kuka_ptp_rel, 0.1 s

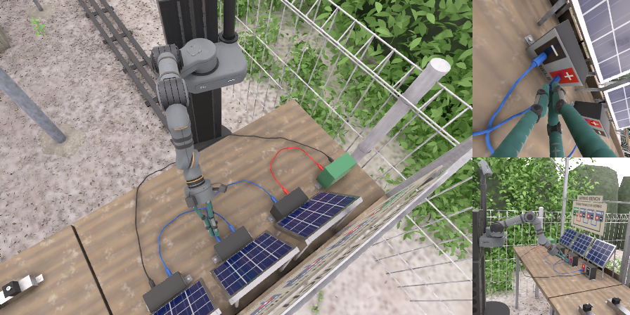R joints 68 -62 61 99 -7 -36 89, 732 -162 55, 78 7 -62, 56 35 75, 9. Torso joints 796. Base. Camera 963 -211 1093, -43 20 -88, 34 94 4

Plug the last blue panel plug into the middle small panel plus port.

PTP_REL {A1 -0.03, A2 0.30, A3 0.06, A4 -0.19, A5 -0.95, A6 0.05, A7 0.95}
GRIP(26.7)
